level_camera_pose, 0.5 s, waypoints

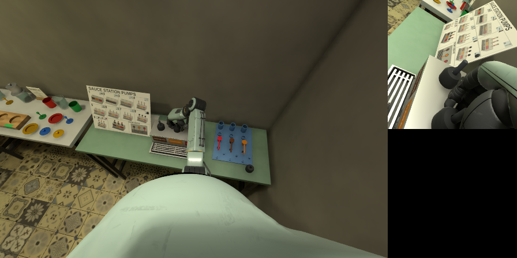R -103 800 553, 0 100 -1, -90 0 44, 40, tips 20 26 149, 31 84 150, 8 85 150, -14 52 68. Base. Head -8 56. Camera 945, 0 83 56, 100 0 0
R474700388500600499410500544040t500500500i500500500m500500500r500500500 B500500500 E500500

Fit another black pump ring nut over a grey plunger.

R474700388499600500460500592025t501511498i499496499m500495499
